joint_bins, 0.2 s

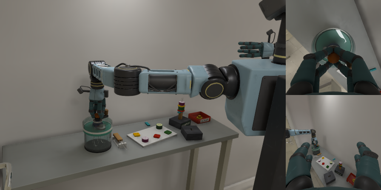R joints 35 42 -11 136 87 -54 86, 420 -48 477, 40 91 -7, 92 -40 2, 112, tips 19 -66 131, 19 66 131, -19 66 131, -19 -66 131. L joints 18 89 -23 74 -90 85 -30, 385 620 163, 0 0 -100, 97 -25 0, 1, tips 19 9 130, 19 -9 131, -19 -6 130, -19 7 131. Torso joints 779. Base. Camera -729 581 648, 94 -14 -33, -13 -99 5

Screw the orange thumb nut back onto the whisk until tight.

128 128 128 128 128 128 128 255 128 128 128 128 128 128 128 128 128 128 128 128 127 129 127 129 130 126 89 0 128 128 128 128 128 128 128 128 128 128 128 128 128 128 128 128
